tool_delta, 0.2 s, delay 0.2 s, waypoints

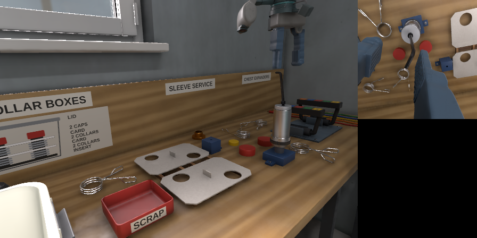R 296 12 639, 0 100 -1, -99 0 -13, 50. Camera 1099, -1 25 97, 100 4 0

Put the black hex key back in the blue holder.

R492503517516505517474
